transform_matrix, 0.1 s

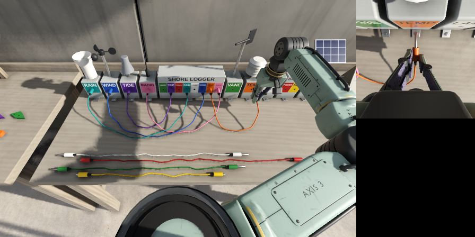R 760 -356 73, 15 0 -99, 0 -100 0, 14. Base. Head 0 50. Camera 233 0 562, 64 0 -77, 0 -100 0
matrix: 0.988 0.002 0.151 0.760 0.002 -1.000 0.003 -0.356 0.151 -0.002 -0.988 0.073; gripper: 0.014
base: 0.000 0.000 0.000
head: -0.002 0.880

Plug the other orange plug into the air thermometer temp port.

matrix: 0.988 0.001 0.152 0.763 0.000 -1.000 0.003 -0.356 0.152 -0.003 -0.988 0.073; gripper: 0.000
